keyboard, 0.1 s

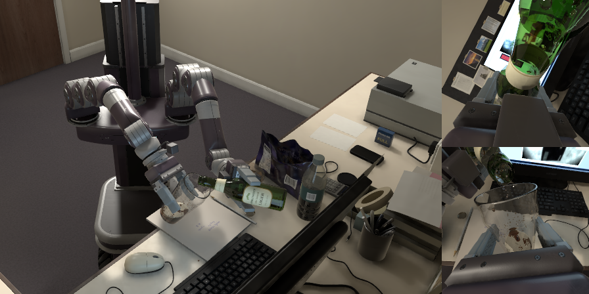R -63 859 946, 59 62 -52, -50 -22 -84, 80. L 111 784 893, 37 -20 -91, -13 96 -26, 65. Camera 992, 3 58 81, 100 -4 0

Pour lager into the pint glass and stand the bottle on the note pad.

R> x10 L> d1 w3 i1 j4 x10
